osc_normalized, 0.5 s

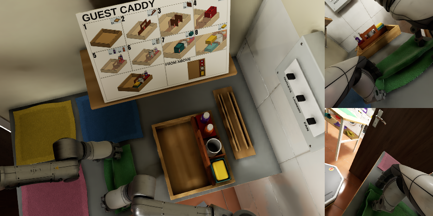R 438 87 872, -1 3 -100, -36 93 3, 42, tips 13 18 135, 25 77 136, 6 77 135, -11 77 132. L 613 155 872, 1 -2 -100, -36 93 -2, 40, tips 14 -25 134, 25 -81 135, 6 -81 135, -11 -77 131. Base. Camera 415 -76 2083, 34 3 -94, 11 -99 1

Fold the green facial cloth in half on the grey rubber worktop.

[-0.002, -0.001, 0.102, 0.000, 0.000, 0.000, 0.34, 0.004, 0.029, -0.005, 0.000, 0.000, 0.000, 0.000, 0.000, 0.000, 0.000, 0.000, 0.000, -0.001, -0.002, 0.103, 0.000, 0.000, 0.000, 0.33, 0.000, 0.000, 0.000, 0.000, 0.020, 0.002, 0.002, 0.017, 0.001, 0.000, 0.000, 0.000, 0.000, 0.000, 0.000]
